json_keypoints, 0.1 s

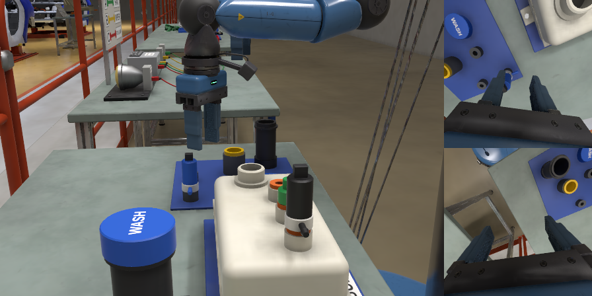R 459 39 254, 0 0 -100, 0 100 0, 94. L 453 438 144, 1 0 -100, 33 94 0, 46. Base. Camera 219 1256 400, 22 -92 -31, -97 -23 -2
{"right": {"points": [459.1, 39.0, 374.0, 459.2, -18.1, 254.1, 459.2, 95.9, 254.0]}, "left": {"points": [451.5, 438.7, 263.5, 463.5, 469.5, 143.5, 441.6, 407.2, 143.5]}, "base": [0.0, 0.0, 0.000]}

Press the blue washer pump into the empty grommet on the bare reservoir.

{"right": {"points": [459.4, 39.0, 373.8, 459.4, -18.0, 253.8, 459.4, 96.0, 253.8]}, "left": {"points": [484.7, 408.2, 253.2, 497.5, 438.6, 133.2, 471.8, 377.8, 133.2]}, "base": [-0.1, 0.1, 0.000]}
